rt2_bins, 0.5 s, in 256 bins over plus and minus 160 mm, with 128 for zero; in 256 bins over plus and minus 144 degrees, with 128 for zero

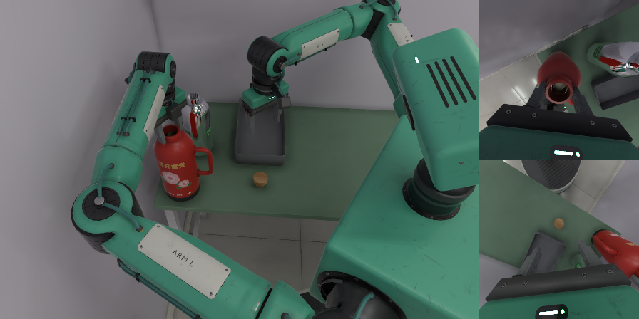R 460 -198 276, 0 0 -100, 36 93 0, 76. L 659 -45 257, 0 -1 -100, -8 -100 1, 53. Base. Camera 113 408 957, 37 -53 -77, -82 -57 -1

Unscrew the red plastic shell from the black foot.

0 128 128 128 128 128 128 79 128 128 121 128 128 137 162 128 128 128
